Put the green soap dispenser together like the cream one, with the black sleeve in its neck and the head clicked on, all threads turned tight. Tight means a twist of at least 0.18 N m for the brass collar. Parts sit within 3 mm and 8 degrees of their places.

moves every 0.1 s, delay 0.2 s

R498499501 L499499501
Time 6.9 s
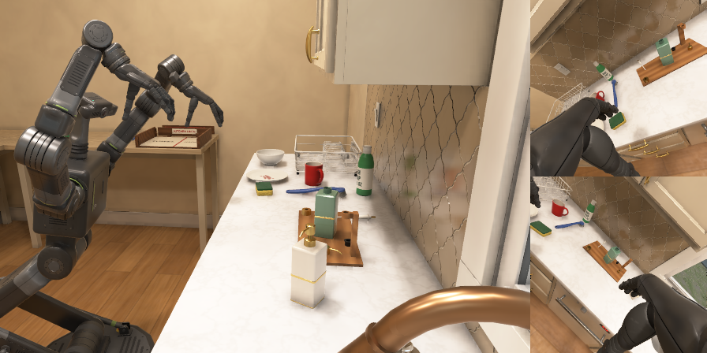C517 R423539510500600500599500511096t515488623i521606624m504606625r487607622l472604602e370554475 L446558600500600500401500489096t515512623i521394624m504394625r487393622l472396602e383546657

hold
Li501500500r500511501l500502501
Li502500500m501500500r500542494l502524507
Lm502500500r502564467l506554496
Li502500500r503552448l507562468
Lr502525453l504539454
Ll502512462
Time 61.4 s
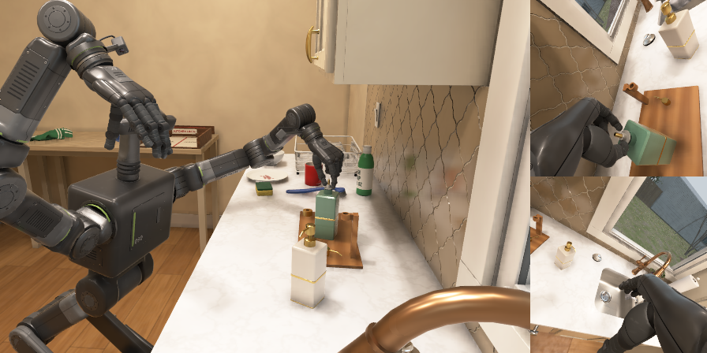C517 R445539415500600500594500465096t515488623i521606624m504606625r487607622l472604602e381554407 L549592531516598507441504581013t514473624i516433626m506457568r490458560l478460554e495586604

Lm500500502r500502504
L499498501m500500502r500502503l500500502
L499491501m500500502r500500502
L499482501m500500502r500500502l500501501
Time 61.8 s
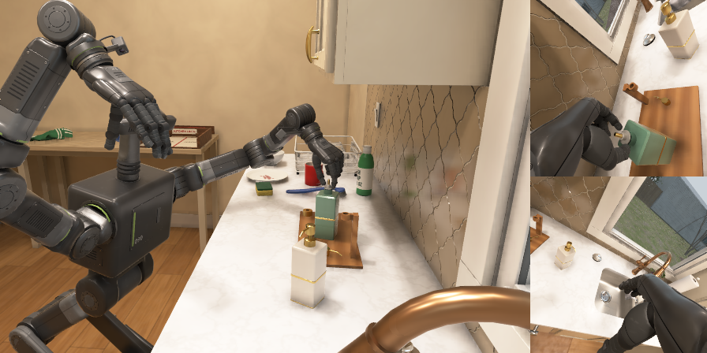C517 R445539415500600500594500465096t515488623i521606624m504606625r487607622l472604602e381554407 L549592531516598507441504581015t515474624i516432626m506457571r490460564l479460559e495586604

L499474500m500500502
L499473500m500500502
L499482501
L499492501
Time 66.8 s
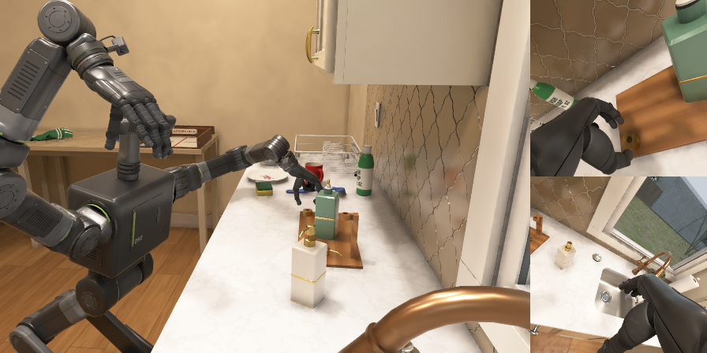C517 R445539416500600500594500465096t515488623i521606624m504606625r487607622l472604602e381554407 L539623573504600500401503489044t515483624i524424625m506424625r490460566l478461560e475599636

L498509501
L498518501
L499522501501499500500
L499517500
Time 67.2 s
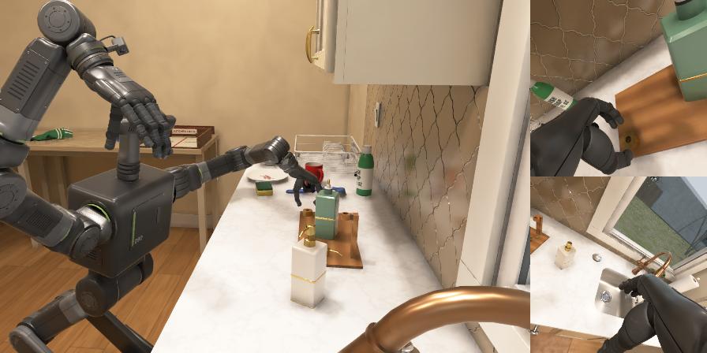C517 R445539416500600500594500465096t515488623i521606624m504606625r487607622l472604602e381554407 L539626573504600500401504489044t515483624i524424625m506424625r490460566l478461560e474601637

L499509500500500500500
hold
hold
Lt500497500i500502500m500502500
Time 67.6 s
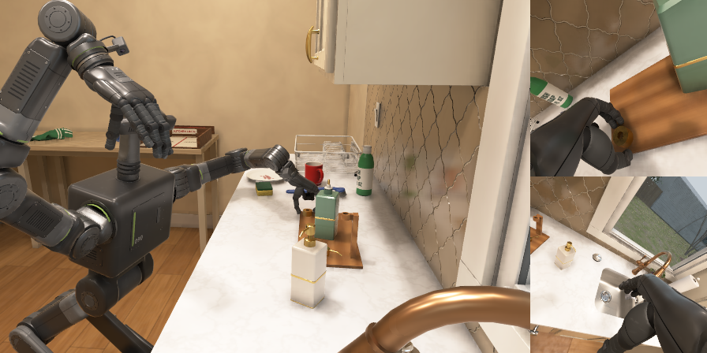C517 R445539416500600500594500465096t515488623i521606624m504606625r487607622l472604602e381554407 L539631573503600501401503489044t515483624i524424625m506424625r490460566l478461560e474602637

Lt500492500i500508500m500508500
Lt500488500i500512500m500512500
Lt500497500i500501500m500501500l500500499
Lt500502500i500501500m500501500
Lt500496499i500502499m500502499
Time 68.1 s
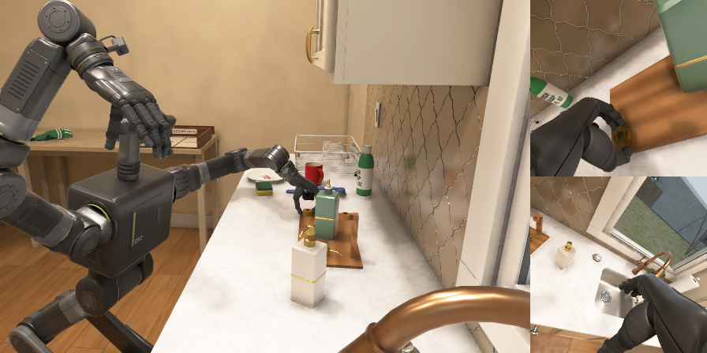C517 R445539416500600500594500465096t515488623i521606624m504606625r487607622l472604602e381554407 L539631573503600501401503489029t515476624i524432626m506432625r490460566l478461560e474602637

Lt501489498i499508499m500507498r500499498l501499498
Lt501483496i499509498m500509497r500500497l501499497
hold
Lt501484496i499509498m500508498r500500497l501500498
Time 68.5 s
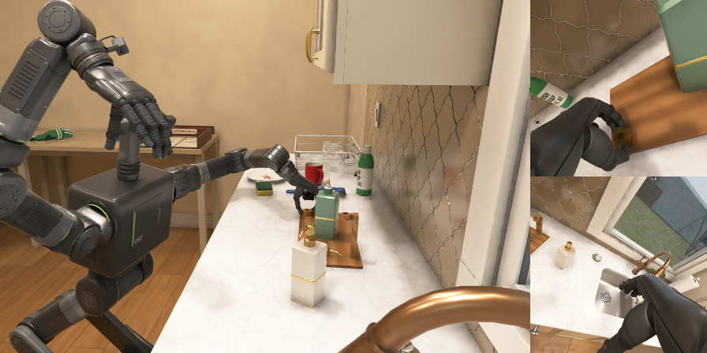C517 R445539416500600500594500465096t515488623i521606624m504606625r487607622l472604602e381554407 L539631573503600501401503489028t515475624i524432625m506432625r490460564l479461558e474602637

Lr500500497l500500498
Ll500500498
Lt502484496r500500497l500500498
hold
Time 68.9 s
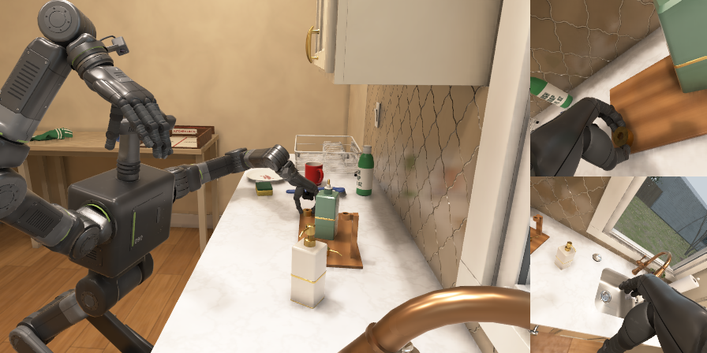C517 R445539416500600500594500465096t515488623i521606624m504606625r487607622l472604602e381554407 L539631573503600501401503489027t515475624i524433625m506433625r491460560l479460554e474602637

L499497500r499499497l500499498
L499493500
L500484499500497500500
L500474499500493500500r500499499l500499498
L501464493500488500500
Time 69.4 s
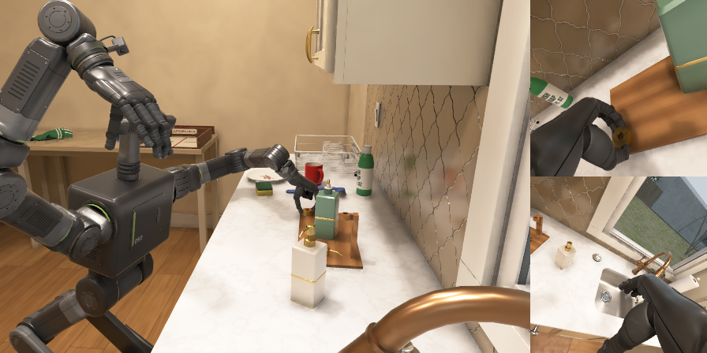C517 R445539416500600500594500465096t515488623i521606624m504606625r487607622l472604602e381554407 L539628573503600501401503488027t515475624i524433625m506433625r490459557l478459552e475601637

L502455485500482500500
L505451474500478500500r500498499e533469457
Re501500500 L508453464501476500500e529455448
L509456456501476500500e522443441
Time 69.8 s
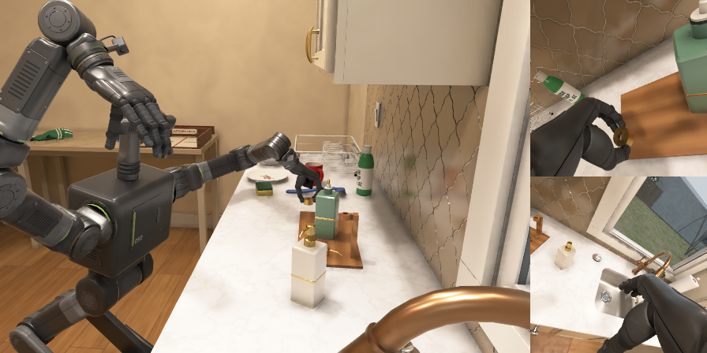C517 R445538416500600500594500465096t515488623i521606624m504606625r487607622l472604602e381554407 L540615569503600501405503470027t515475624i524433625m506433625r490459557l478458551e484594626

L510457453501475500500e513439435
L510458453500475499500e503438430
L510458453500475499500e496445423
L510460456500476499500e490453419
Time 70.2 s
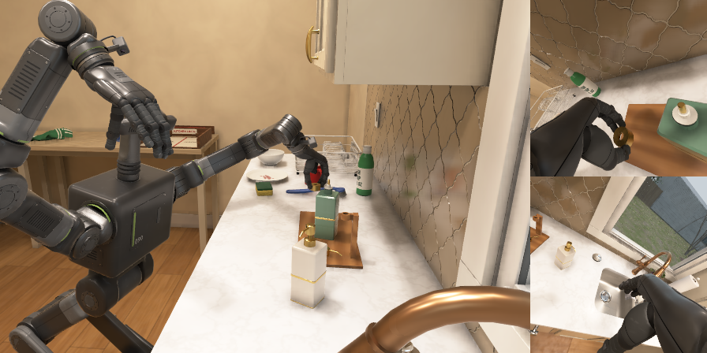C517 R445539415500600500594500465096t515488623i521606624m504606625r487607622l472604602e381554407 L544597552502600502421503439027t515475624i524433625m506433625r490457556l478458551e490570600

L509467461500477500500e486466419
L507474467500479499500e483478424
L504490479500482499500e487491442
L502503490500486499500e493499464
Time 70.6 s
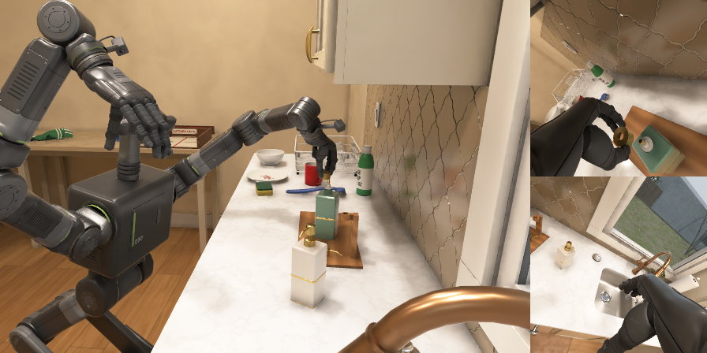C517 R445539415500600500594500465096t515488623i521606624m504606625r487607622l472604602e381554407 L548583535501600503445503417027t515475624i524433625m506433625r490457556l478458551e485555568

L502507499500492499500
L501503502499497499500
L499500502
hold
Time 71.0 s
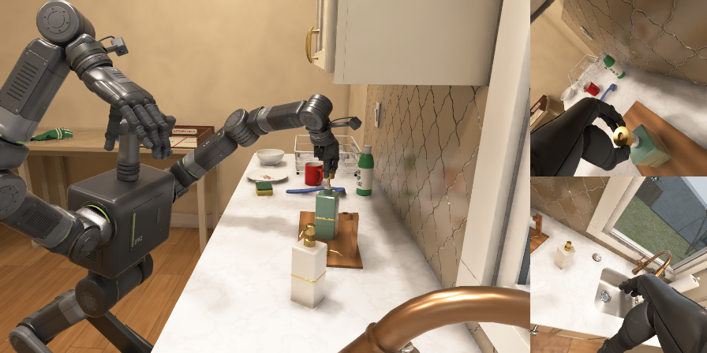C517 R445539415500600500594500465096t515488623i521606624m504606625r487607622l472604602e381554407 L549583530501600504460504409027t515475624i524433625m506433625r490457556l478458551e483555559

hold
L500503502
L500510503500500501500
L499515504
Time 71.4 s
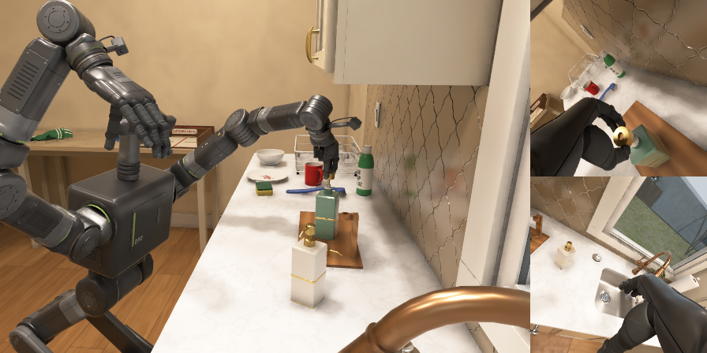C517 R445539415500600500594500465096t515488623i521606624m504606625r487607622l472604602e381554407 L549583530502600503460504408027t515475624i524433625m506433625r490457556l478458551e483555560

L499516503
L499513502
L499510501
L499508501
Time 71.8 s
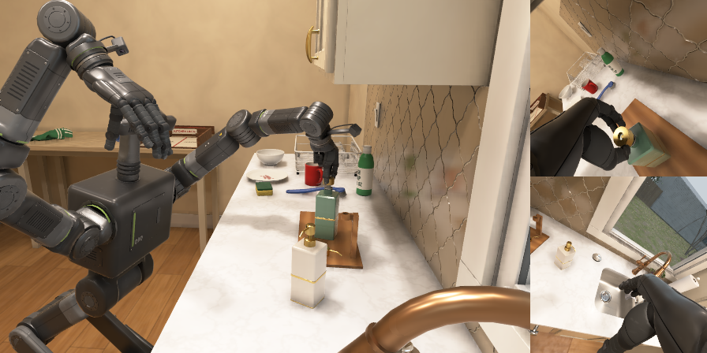C517 R445539415500600500594500465096t515488623i521606624m504606625r487607622l472604602e381554407 L549589531501600503460503408027t515475624i524433625m506433625r490457556l478458551e485556563

L499507501
L499505502
hold
hold
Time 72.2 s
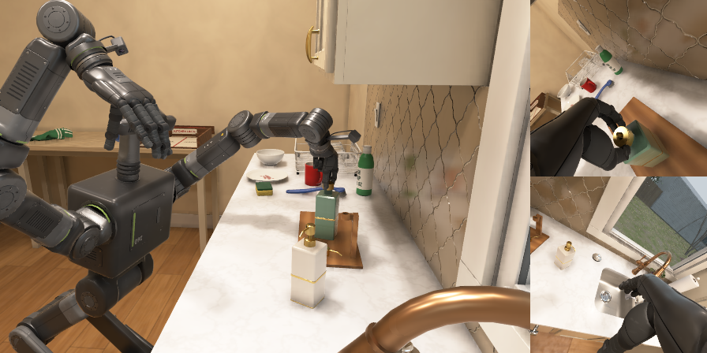C517 R444539415500600500594500465096t515488623i521606624m504606625r487607622l472604602e381554407 L549592531501600503460504408027t515475624i524433625m506433625r490457556l478458551e486557564

hold
hold
L501500502498500503500t503483495
L501498503496500505500
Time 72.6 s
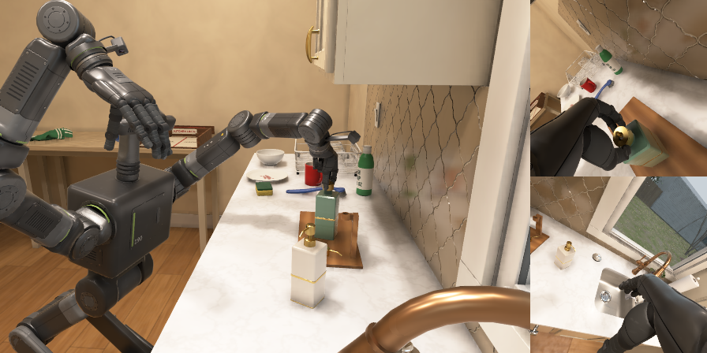C517 R445539415500600500594500465096t515488623i521606624m504606625r487607622l472604602e381554407 L549592531501600503460504408027t515475624i524433625m506434625r490457556l478458551e486557564

L501499503496500505500
L500502503497500503500
L499504502
L499504501t501484496
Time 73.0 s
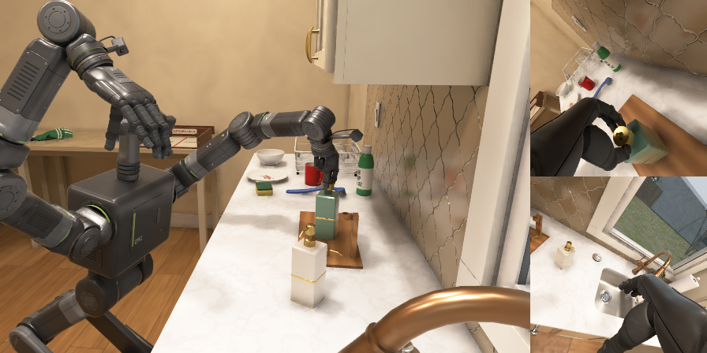C517 R445539415500600500594500465096t515488623i521606624m504606625r487607622l472604602e381554407 L549593531496600499460497408027t516474624i524433625m506433625r490457556l478458551e487558564

L499502501
hold
hold
hold
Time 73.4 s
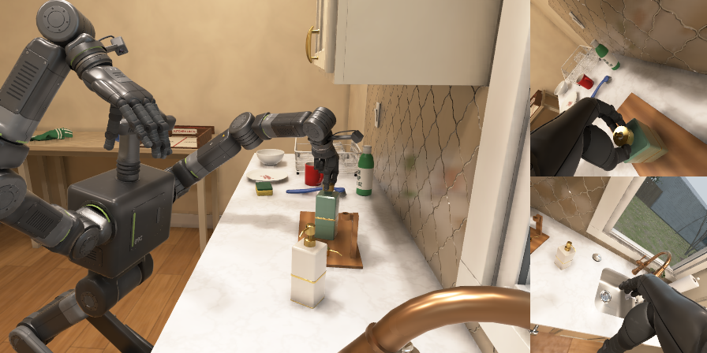C517 R444539415500600500594500465096t515488623i521606624m504606625r487607622l472604602e381554407 L549593531496600499460497408027t516475624i524433625m506433625r490457556l478458551e487558565

hold
L499504501502500497500t501476492i498512496m500510496e497496500
L498506500505504494500t501473491i498514496m499511496
L498506500504520495500t502472491i498514496m499512496
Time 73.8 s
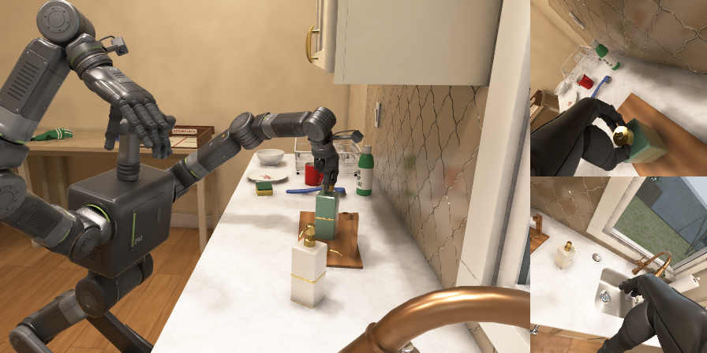C517 R445539415500600500594500465096t515488623i521606624m504606625r487607622l472604602e381554407 L549593531497600500460499408026t516475624i524433625m506434625r490457556l478458551e486558565

L499505501501539499500
L499505503500550501500t501474491i497516495
L499506503500553501500e495500558
L499506502500553501500e496507556
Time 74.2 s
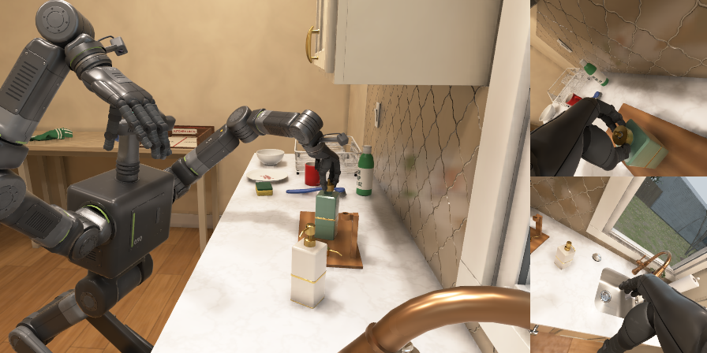C517 R444539415500600500594500465096t515488623i521606624m504606625r487607622l472604602e382554407 L549594531503600502425504434025t516473624i524433625m505434625r490457556l478458551e484554579

L499505502500553501500e498515554
L499505502500553500500e501522549
L499506503500553500500e503527543
L499506503500553500500e505530535
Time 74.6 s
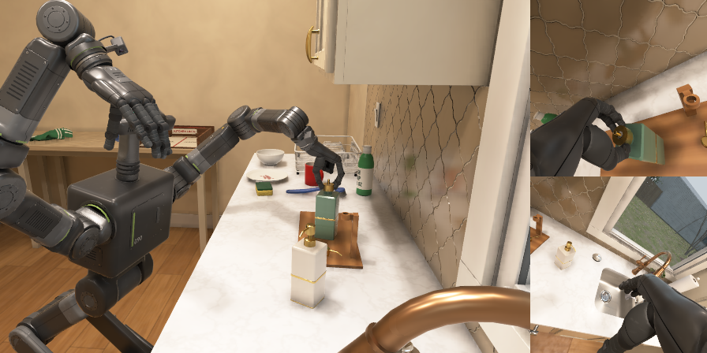C517 R445539415500600500594500465096t515488623i521606624m504606625r487607622l472604602e381554407 L549594531503600500400503500025t516473624i524432625m505433625r490457556l478458551e483558599

L499505503500553501500e508531524
L500506503500553501500e512531513
L501506502500552500500e515527501
L501506502500552500500e517521489
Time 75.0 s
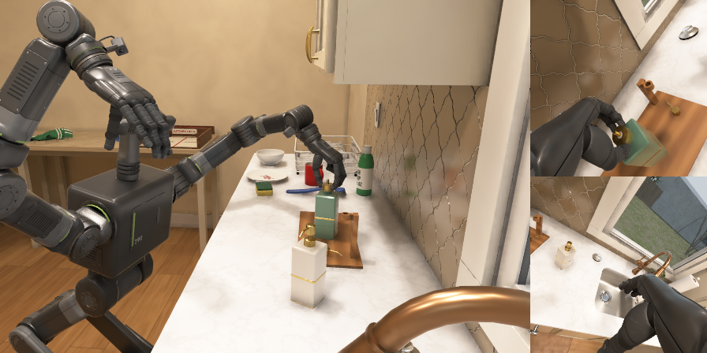C517 R445539415500600500594500465096t515488623i521606624m504606625r487607622l472604602e381554407 L549594531502600498425503566025t516473624i524432625m505433625r490457556l478458551e486570609

L501506502500552501500
L501505502500554501500
L501505502500550500500t500481494i498512496m501510496
L500502502500533500500t500493499i499504499m500504499
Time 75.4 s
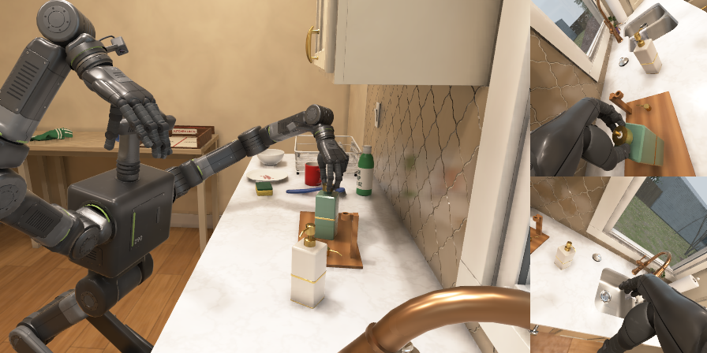C517 R445539415500600500594500465096t515488623i521606624m504606625r487607622l472604602e381554407 L549594531500600496487504599025t515473623i524432625m505433625r490457556l478458551e493577600

L499498502t500501500i500499500m499500500
Lt501501500i500499500m500499500
Lt501501500i500498500m500498500
Lt500502500i500498500m500498500
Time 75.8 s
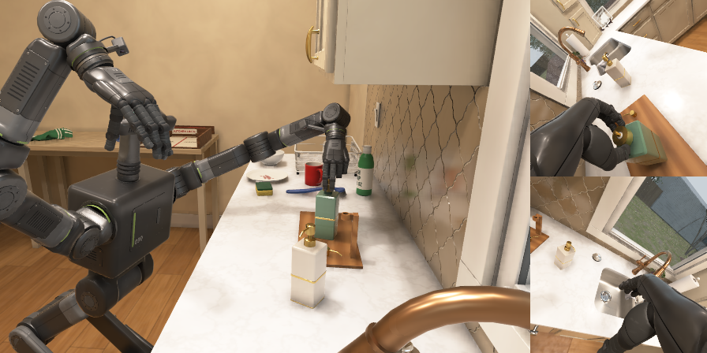C517 R445539415500600500594500465096t515488623i521606624m504606625r487607622l472604602e381554407 L549593531499600497516503599029t515475624i524430625m504431625r490457556l478458551e496577591

Lt500506500i500495500m500494500r500501501l500501501
L499499501i500495500m501494500r500501502
Lr500502506l500501504
Li500499500m501499500r500501504l501501504
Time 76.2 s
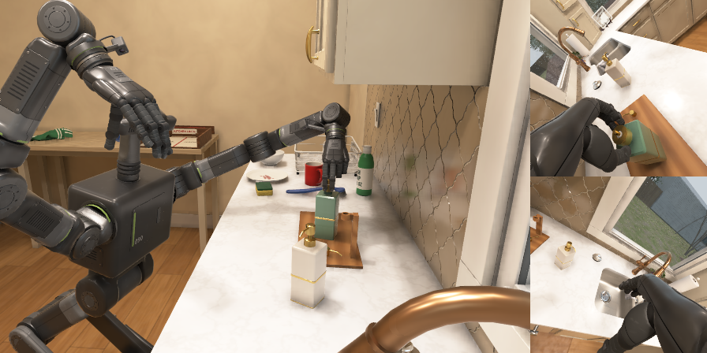C517 R445539415500600500594500465096t515488623i521606624m504606625r487607622l472604602e381554407 L549593532499600497516503599039t515479624i524426625m505426625r490458557l478459551e496577591

L499499501t500501501i500501500l501501506
Lm501501500r500502503
Lr500502503l500500503
Lr500501503l500500502
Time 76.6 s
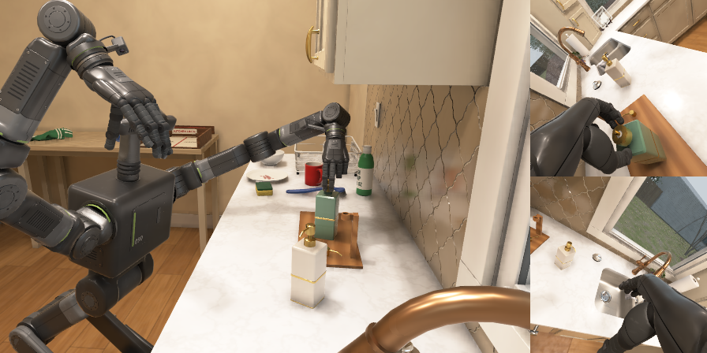C517 R445539415500600500594500465096t515488623i521606624m504606625r487607622l472604602e381554407 L549593532499600497516503599042t515481625i524425625m506425625r490460562l479461558e496577591

Lr500500502
hold
L499499501500490500500r500499501
L499499501500472500500r500499501e489497534
L498499502500457500500
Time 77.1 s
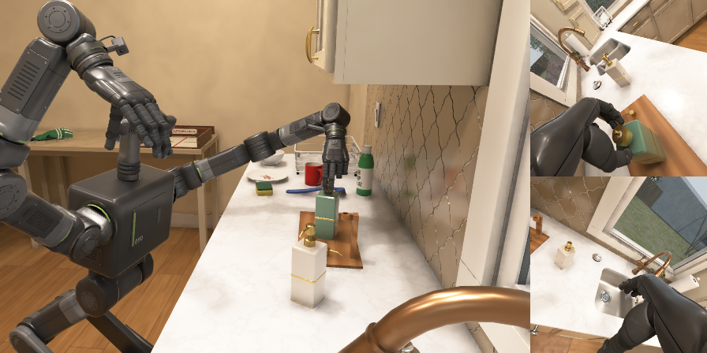C517 R445539415500600500594500465096t515488623i521606624m504606625r487607622l472604602e381554407 L549593532499600497515503599041t515481625i524425625m506425625r490461565l478461559e496577592

L497498502500450499500
L497499500500448499500e480485529
L498499499500448500500
L498499499499448500500e484474504
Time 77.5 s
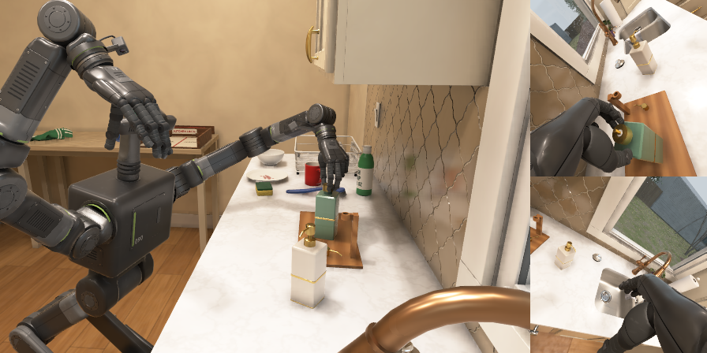C517 R445538416500600500594500465096t515488623i521606624m504606625r487607622l472604602e381554407 L549593532501600498458503591041t515481625i524425626m506425625r490460566l479461559e489573608

L499498499499448500500
L498498499500448499500
L499499499500448500500e494471469
L499499499500448500500
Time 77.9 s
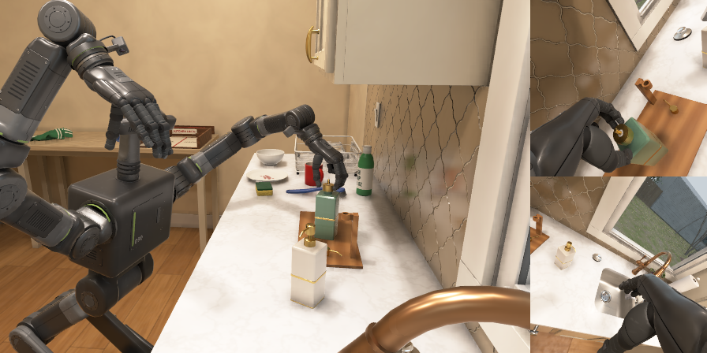C517 R445539416500600500594500465096t515488623i521606624m504606625r487607622l472604602e381554407 L549593532503600499408503540041t515481625i524425626m506425625r490460566l479461559e483563606

L500499499500448500500
L500499499500448499500e501483447
L500499499500448500500
L499498500500448500500t500494500i500505500m500505500
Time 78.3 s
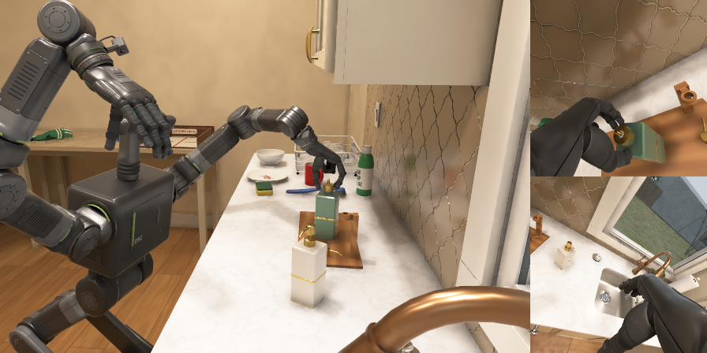C517 R445539415500600500594500465096t515488623i521606624m504606625r487607622l472604602e381554407 L549594531503600501405503470041t515481625i524425626m506425625r490460566l479461559e483554589

L499499500500448500500e506506439
L499500500500458500500i500506500m500506500
L499500500500477500500t500500499i500506500m500506500
Lt500496499i500502499m500502499
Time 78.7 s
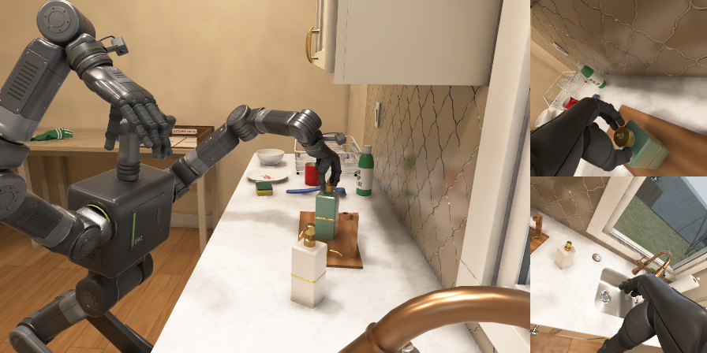C517 R445539415500600500594500465096t515488623i521606624m504606625r487607622l472604602e381554407 L549593531502600503454504411032t515477625i524430626m506430626r490460566l479461559e484555567

L499499503500499500500t501485496i499507498m500506497r500500498l500500499
L499501502t502474493i498510497m499509496r500500497l501500497
L499504501t503471491i498513497m499512496
L499506501500509500500t502475492m499511496r500500497
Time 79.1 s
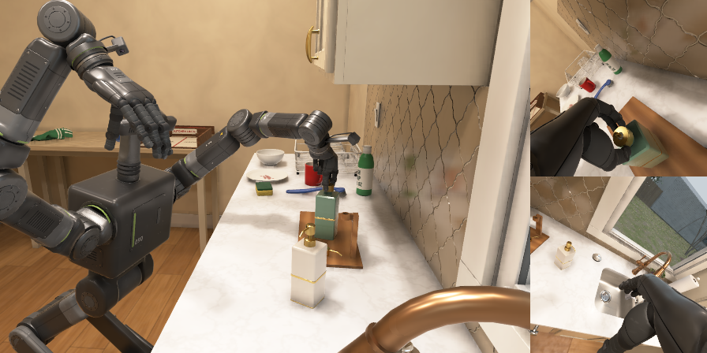C517 R445539416500600500594500465096t515488623i521606624m504606625r487607622l472604602e381554407 L549594531502600503460504408028t515475624i524432625m507433625r490460565l478461559e485556565

L499506502500528501500t503475492i498514496r500500497l500500498
L499505503500545501500t502474492i498515496m500512496l500500498e495491550
L499505503500552501500r500500497l500500498e494495557
L499505503500553501500t501474491l500499498e495502557
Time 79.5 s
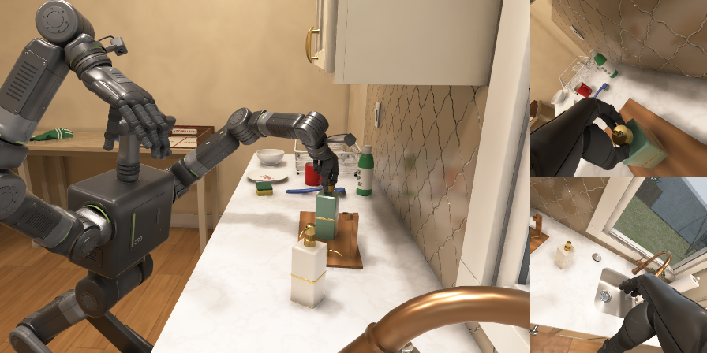C517 R444539415500600500594500465096t515488623i521606624m504606625r487607622l472604602e381554407 L549594531503600503440504420026t516473624i524431625m505433624r491460561l479460555e484553575

L499505502500553501500m500511496r499499497l500499498e498512556
L499505502500553501500e500519553
L499505502500553501500t500475491l500499498e502525548
L499505503500553501500e504529540
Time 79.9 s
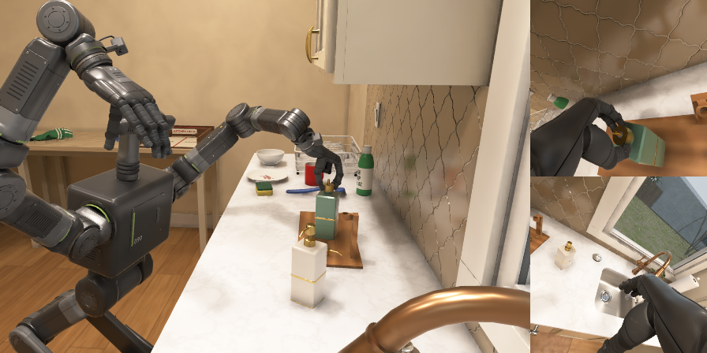C517 R445539415500600500594500465096t515488623i521606624m504606625r487607622l472604602e381554407 L549594531504600501402504480026t516473624i524431625m506433624r490459558l479460553e482556597

L499505503500553500500r500499499e506531532
L499505503500553500500e509530521
L499505502500553501500
L500505502500553501500r500498499
